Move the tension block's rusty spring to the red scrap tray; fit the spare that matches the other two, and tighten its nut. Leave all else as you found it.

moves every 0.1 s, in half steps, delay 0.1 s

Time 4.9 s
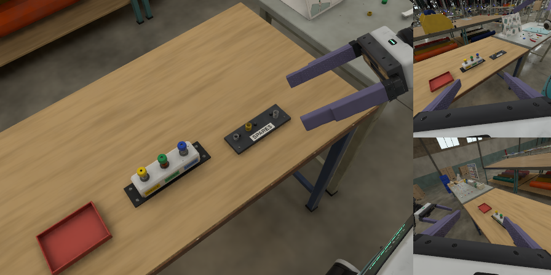C557 R529611344410540483499537593128e619643392 L481647268497551586600495506128e505674172

hold
B505500494
B517500481
B530499468
B533499464
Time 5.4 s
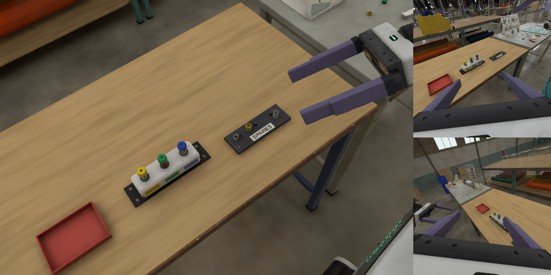C557 R529610349409540487503536593128e620643393 L479647274500550586600495503128e501674176

B525499473
hold
hold
hold
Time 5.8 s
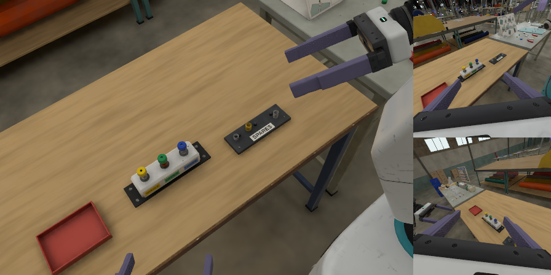C557 R529611360409540492508537593128e623643398 L473647289506551586600495496128e487674191

hold
hold
hold
hold
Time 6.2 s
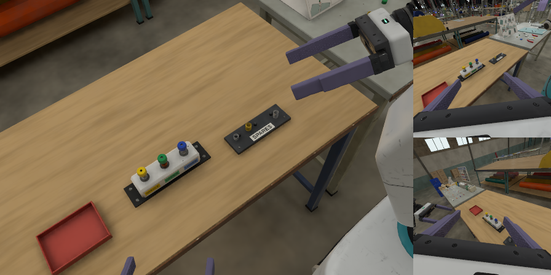C557 R529611359409540492508537593128e623643398 L474647288505551586600495496128e488674190

hold
hold
Le491510515
Le481524531
Le476528540
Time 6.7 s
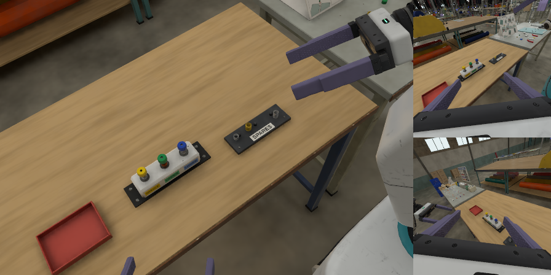C557 R529611359409540492508537593128e623643398 L474647288505550586600495497128e488675192

Le474528544
Le473526546
Le474524547
Le474522550
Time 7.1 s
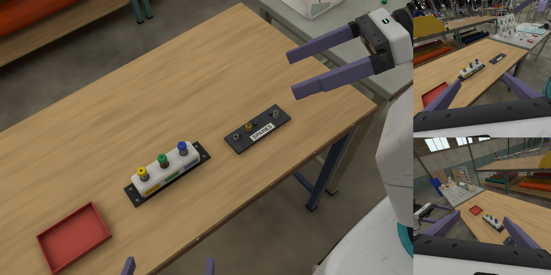C557 R529611359409540492508537593128e623643398 L474647288505550586600495496128e483681201

Le474520553
Le475516554
Le476514556
R501502502 L498500501500500500460e476510553
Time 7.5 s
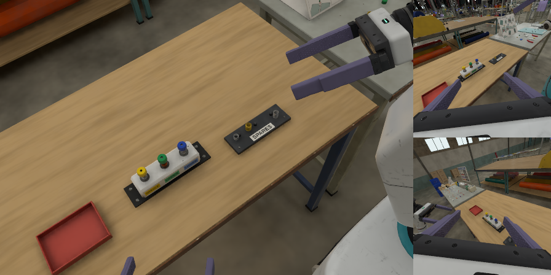C557 R529611359409540492508537593128e623643398 L474647288505550586600495497128e477686213

R505510512500502497500 L490502510497500500460e482498522
R509522526502504493500 L478504523494502502460e486484496
R514536545505506488500 L463504540491504502500
R521548563506510482500 L452506555490504503460
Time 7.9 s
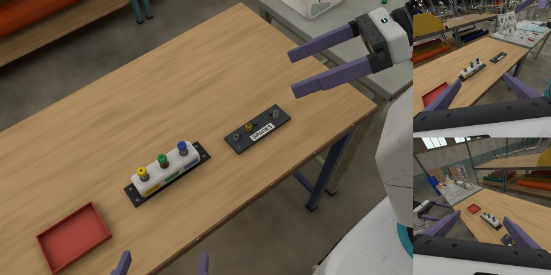C557 R530614363410544494511535593128e625644398 L471647292506553585600496495115e473685219

R527558574507514476500 L445508569485504504460
R531564578510516474500 L441510577484504506460
R533560574510514474500 L444512574484506506460
R532550564508514475500 L453512569484506506460e453414500
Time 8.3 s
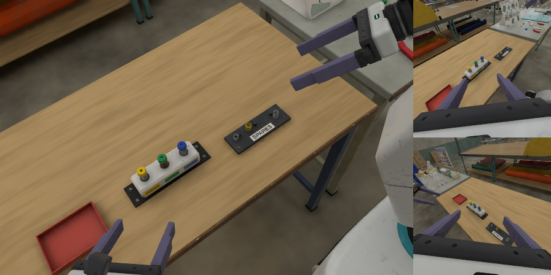C557 R536627379419558506526527593128e634645396 L459650307508563577600497491084e464673216

R533546559509514477500 L459512567484504506463e454430530
R535544559509512477500 L467514566484504506500e459458557
R538544559508512478500 L475514567484504506500e464476579
R544546563508514478500 L480518576484506506500e468482591
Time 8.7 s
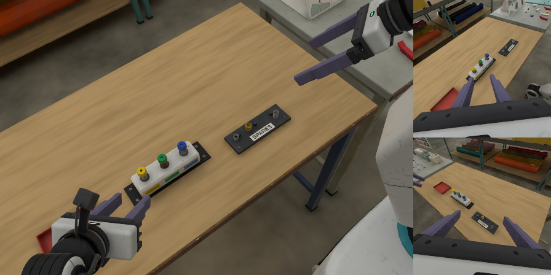C557 R545638394433572518540514591128e641644395 L451654323509575566599500487038e452656227

R554552569508516475500 L484522588482506507500e473480605
R564554574510516471500 L488528595479508507500e482486623
R567552572511516470500e537486488 L496532596475510508500e489472623
R570548567511518470500e537478488 L508538589471510509500e496456609
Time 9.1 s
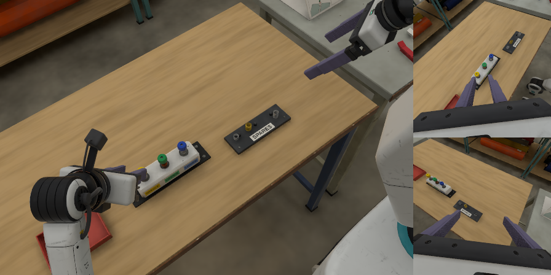C557 R557648407449581528550501587128e646644393 L448659340510584554598501481036e449654245

R572540562511518470500e528482490 L520540574469510510500e504456600
R573536557510516471500 L529542554469510510500e510462585
R572534552510516474500 L537544532469512510500e511460566
R564530543508514478500 L533538522468512508500e514456561
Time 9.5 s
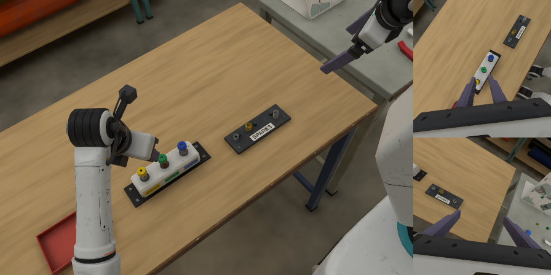C557 R573657420472588540559483579128e653640390 L453668354507595531596502473036e450645267

R549522532507510484500 L521528522468512508500e520448569
R532514523504506489500 L506522529468512508500e528446575
R516508513 L494522534471510509500e540450581
L492520528479508507500e535462565
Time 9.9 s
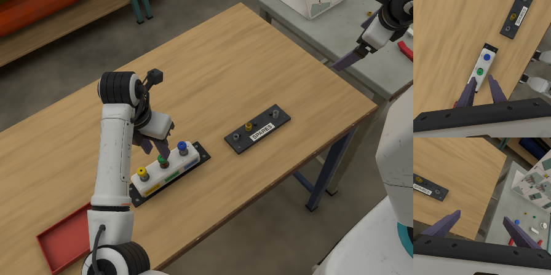C557 R582661426484588544561473574128e657640388 L457674359502600507593500464036e455634282

R500500500 L496518517490504503500e520484528
L498514507e505496506
Le496500495
hold
